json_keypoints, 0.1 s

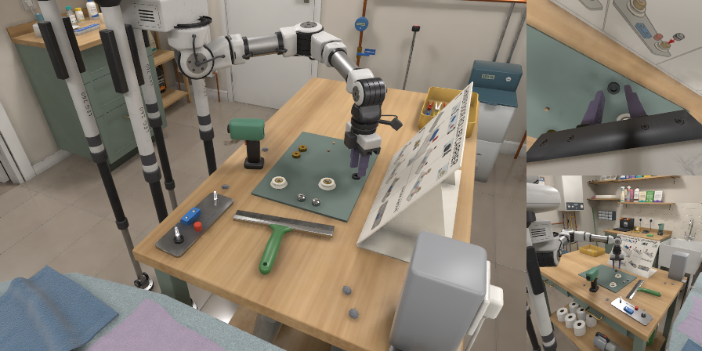R 773 -2 43, 0 0 -100, 69 -72 0, 36. Base. Camera 964 -861 628, -41 70 -58, 88 48 -3
{"arm": {"points": [773.3, -2.1, 162.8, 753.9, 18.0, 42.8, 792.6, -22.3, 42.8]}, "base": [0.0, 0.0, 0.000]}

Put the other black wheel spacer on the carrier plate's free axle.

{"arm": {"points": [773.1, -2.2, 160.8, 753.9, 18.0, 40.8, 792.5, -22.3, 40.8]}, "base": [0.1, -0.1, 0.000]}
